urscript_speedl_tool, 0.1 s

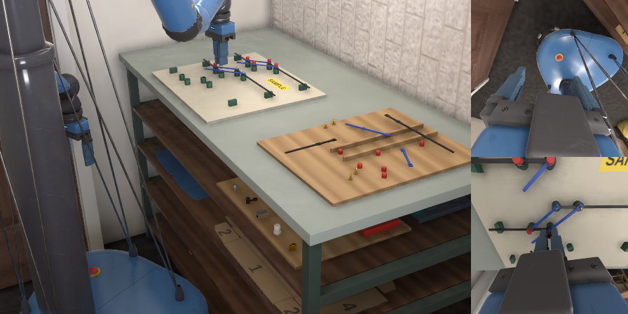R -68 662 1921, 0 100 0, 59 0 -81, 10. L -504 880 1722, 0 100 0, 79 0 -62, 94. Base. Camera 1508, -2 46 89, 100 4 0

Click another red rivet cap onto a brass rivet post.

speedl(in_tool([-0.004, -0.003, 0.026, 0.00, 0.00, 0.00]), a=5) # right
rq_move(254) # right
speedl(in_tool([0.000, 0.000, 0.000, 0.00, 0.00, 0.00]), a=5) # left
rq_move(0) # left
set_base([0.000, 0.000, 0.00])
